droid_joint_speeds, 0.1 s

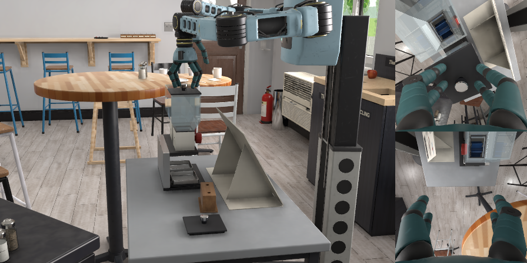R joints 90 53 -82 104 92 -97 40, 474 -226 446, 0 0 -100, 98 18 0, 112, tips 19 -66 131, 19 66 132, -19 66 131, -19 -66 131. L joints 83 20 -83 86 -96 95 -134, 486 42 388, -3 1 -100, -94 33 3, 52, tips 18 34 131, 19 -34 131, -19 -34 131, -19 34 131. Torso joints 873. Base. Camera 425 1644 633, 1 -97 -26, -100 -1 1

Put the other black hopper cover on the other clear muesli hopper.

[0.00, 0.00, 0.00, 0.01, 0.00, 0.00, 0.00, 0.00, 0.000, 0.000, 0.000, 0.000, 0.000, 0.000, 0.000, 0.000, 0.000, 0.000, 0.000, 0.000, 0.14, 0.10, 0.12, 0.09, 0.14, 0.18, 0.17, 0.54, 0.000, 0.000, 0.000, 0.000, 0.000, 0.000, 0.000, 0.000, 0.000, 0.000, 0.000, 0.000, 0.000, 0.000, 0.000, 0.00]
